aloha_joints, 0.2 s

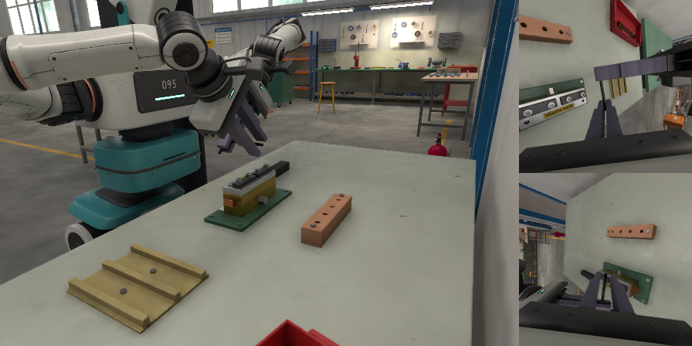R joints 107 51 -95 99 -46 65 42, 463 -82 975, -1 70 -71, -1 -71 -70, 23. L joints 120 29 -108 111 -50 37 67, 390 -87 966, 1 -70 -71, 1 -71 70, 5. Torso joints 237. Base. Camera 819 -623 1137, -52 79 -33, 84 54 -3
[2.097, 0.513, -1.878, 1.939, -0.869, 0.640, 1.167, 0.04, 1.870, 0.893, -1.660, 1.721, -0.800, 1.129, 0.735, 0.18, 0.237, 0.000, 0.000, 0.000]

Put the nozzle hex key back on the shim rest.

[2.097, 0.513, -1.878, 1.939, -0.869, 0.640, 1.167, 0.00, 1.870, 0.893, -1.661, 1.721, -0.800, 1.129, 0.735, 0.00, 0.237, 0.000, 0.000, 0.000]
